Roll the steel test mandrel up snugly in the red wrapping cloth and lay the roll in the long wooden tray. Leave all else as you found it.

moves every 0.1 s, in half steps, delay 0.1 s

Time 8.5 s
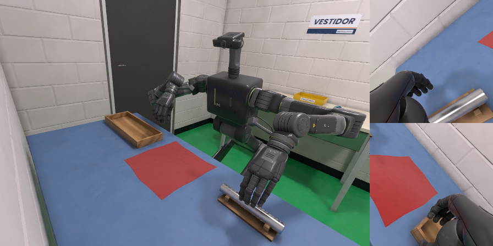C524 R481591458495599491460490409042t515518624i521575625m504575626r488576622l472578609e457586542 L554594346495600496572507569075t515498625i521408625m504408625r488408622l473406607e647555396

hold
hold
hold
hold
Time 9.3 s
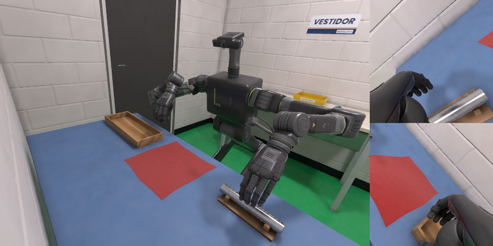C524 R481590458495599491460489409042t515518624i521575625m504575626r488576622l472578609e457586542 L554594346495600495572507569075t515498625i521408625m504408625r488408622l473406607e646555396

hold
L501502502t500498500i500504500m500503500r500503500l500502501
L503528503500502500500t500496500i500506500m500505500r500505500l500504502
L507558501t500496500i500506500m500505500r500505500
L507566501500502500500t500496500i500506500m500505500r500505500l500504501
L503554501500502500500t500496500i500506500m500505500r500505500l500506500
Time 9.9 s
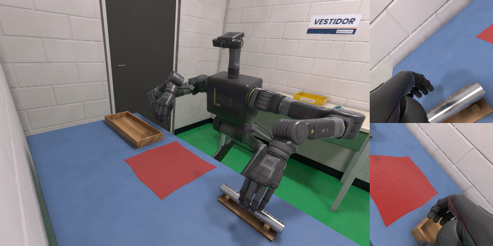C524 R481590458495599490460489409042t515518624i521575625m504575626r488576622l472578609e457586542 L555602346495600495572507569066t515494625i521414625m504413625r488413622l473410609e647556396

L501542502t500496500i500506500m500505500r500505500l500505500
L501536502t500496500i500505500m500505500r500505500l500505500
L502520504t500496500i500505500m500505500r500505500l500505500
Lt500496500i500505500m500505500r500505500l500505500
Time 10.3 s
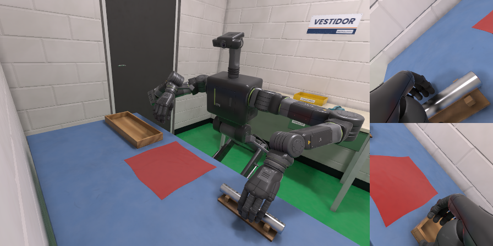C524 R480590458495599490460489409042t515518624i521575625m504575626r488576622l472578609e457586542 L555611346495600496573507568054t515490625i521421625m504419625r488419622l473417609e647558396

Lt500496500i500505500m500505500r500505500l500505500
Lt500496500i500504500m500505500r500505500l500505500
Lt500496500i500504500m500505500r500505500l500505500
Lt500495500i500504500m500505500r500505500l500505500
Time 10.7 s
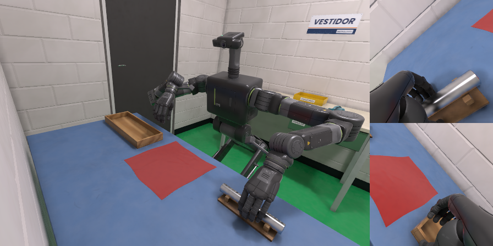C524 R481590458495599490460489409042t515518624i521575625m504575626r488576622l472578609e457586542 L555611346495600496573507568044t515485625i521427625m504425625r488425622l473424609e648558396

Lt500495500i500504500m500505500r500505500l500505500
Lt500495500i500504500m500505500r500505500l500505500
Lt500495500i500504500m500505500r500505500l500505500
Lt500495500i500504500m500505500r500505500l500505500
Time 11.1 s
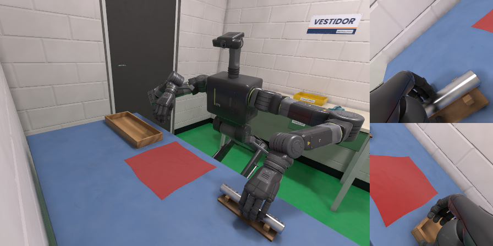C524 R481590458495599491460489409042t515518624i521575625m504575626r488576622l472578609e457586542 L555611346495600496573507568032t515479625i521432625m504432625r488431622l473430609e648558396

Lt500495500i500504500m500505500r500505500l500505500
Lt500494500i500504500m500505500r500505500l500505500
Lt499494500i500504500m500505500r500501500l500505500
Lt499499500i500504500m500505500l500499500
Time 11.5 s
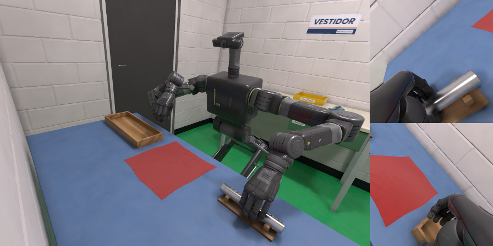C524 R480590458495599491460489409042t515518624i521575625m504575626r488576622l472578609e457586542 L555611346495600495573507568022t515474625i521437625m504438626r488436622l472436609e648558396

Li500505500m500500499l500499500
Lt501486496i500504498m500503498r500502499l500501500
Lt502474492i500509496m500506497r500503499
Lt503465486i499514494m500509496r500504499
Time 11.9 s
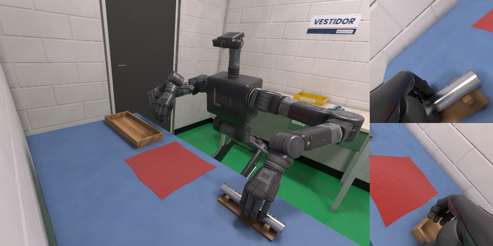C524 R481590458495599491460489409042t515518624i521575625m504575626r488576622l472578609e457586542 L555611346495600496573507568019t515473624i521439625m504439625r488437621l472436609e648558396

L498494501t503468488l501503499
Lr500504499l501504499
Lt503471489
L498472501r501504499l500503500
L497436503m501508497
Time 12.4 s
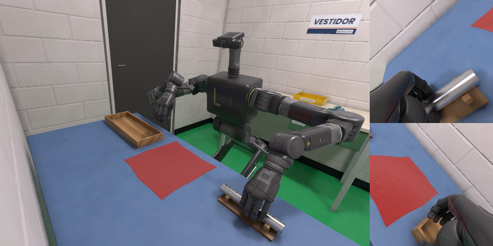C524 R481590458495599490460489409042t515518624i521575625m504575626r488576622l472578609e457586542 L555611346495600496573506568015t515470624i520440625m504440625r487437621l472436609e648558396

L485408515
L463408541498500501500i500516494r500504499l501503499e481478491
L441432567499502498500e467474483
L426460582501504497500t499472488m500509496e452478479
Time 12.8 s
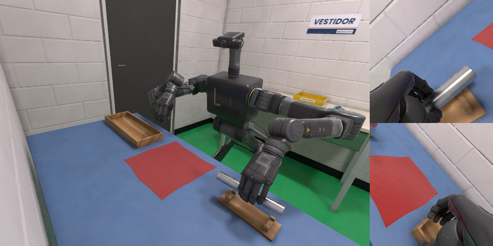C524 R481590458495599490460489409042t515518624i521575625m504575626r488576622l472578609e457586542 L551598351495600496573507568015t518469624i521438625m504440625r488439621l472438609e647556396

L421484587e450482478
L421494587502502499500e441484477
L422494588502502499500e430482477
L421492591502504499500e426482478
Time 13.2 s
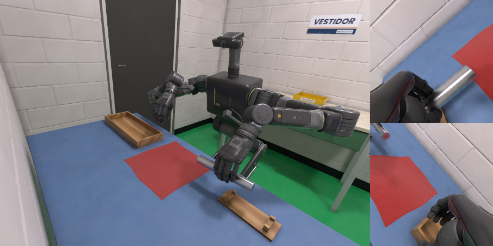C524 R480591458495599491460490409042t515518624i521575625m504575626r488576622l472578609e457586542 L535596367496600497574505567015t518469624i521438625m504440625r487439621l472438609e636552391

L420490589t498472489r500504499l501501500e414482481
L421492591500504500500e410478485
L420494589501502497500e402480488
L420494589501502497500e396478495
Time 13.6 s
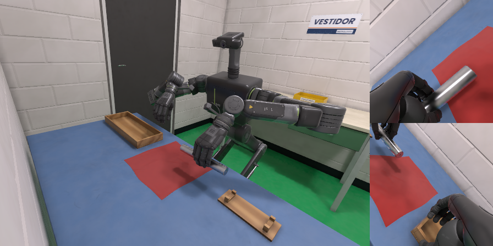C524 R480590458495599491460489409042t515518624i521575625m504575626r488576622l472578609e457586542 L519597385497600497576504565015t517469624i521438625m504440625r487439622l473438609e620548388

L420496589502502499500t497472489r501505498e394484500
L423498586500504500500e397486508
L434516577e407500510
L448540558500502500500e424514510
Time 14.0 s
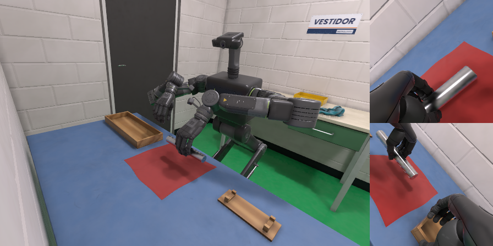C524 R480590458495599491460490409042t515518624i521575625m504575626r488576622l472578609e457586542 L503598403498600498577502564015t517470624i521438625m504440625r488439622l473438609e599545388

L470546536e448524506
L489524515e477514503
Le494500502
L504488500
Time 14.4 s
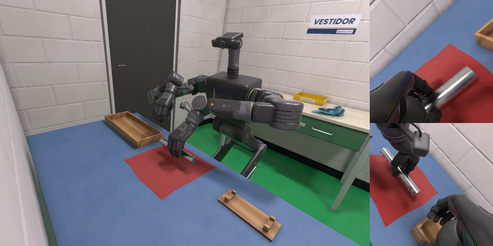C524 R480590458496599490460489409042t515518624i521575625m504575626r488576622l472578609e456586542 L497606409499600498577502563015t517470624i521438625m504440625r488439622l473438609e588549389

hold
hold
hold
L507512501500508500500t496472489
